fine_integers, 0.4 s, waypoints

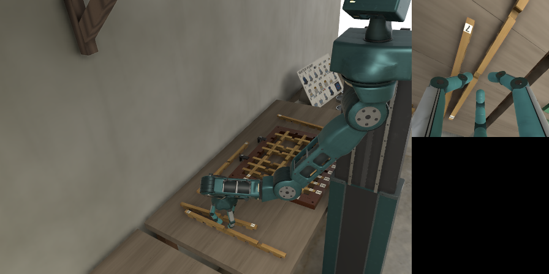R 210 -419 75, 0 0 -100, 100 0 0, 35, tips 0 -26 153, 22 13 153, -22 13 152. Base. Camera 972 189 1072, -65 -56 -52, -59 80 -12
21025,-41935,7540,-22228,-22171,-20,3496,0,-2593,15266,2217,1280,15288,-2236,1291,15248,0,0,0

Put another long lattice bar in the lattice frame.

21080,-41040,6921,-22127,-22267,-22,3539,0,-2628,15315,2218,1294,15252,-2216,1277,15216,13,0,8
